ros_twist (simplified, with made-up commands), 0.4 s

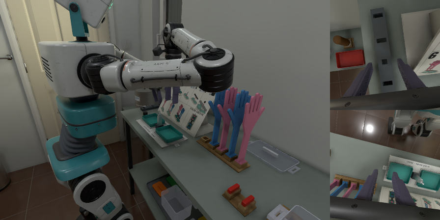R 321 -242 260, -1 0 -100, 7 100 0, 38. L 619 224 46, 25 -4 -97, -15 -99 0, 66. Base. Camera -139 -736 497, 60 70 -39, 76 -65 2

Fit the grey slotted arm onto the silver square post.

right_twist: {linear: {x: 0.000, y: 0.000, z: 0.000}, angular: {x: 0.00, y: 0.00, z: 0.00}}
right_gripper: {position: 0.038}
left_twist: {linear: {x: 0.006, y: 0.002, z: -0.022}, angular: {x: -0.01, y: 0.00, z: 0.00}}
left_gripper: {position: 0.066}
cmd_vel: {linear: {x: 0.000, y: 0.000}, angular: {z: 0.000}}
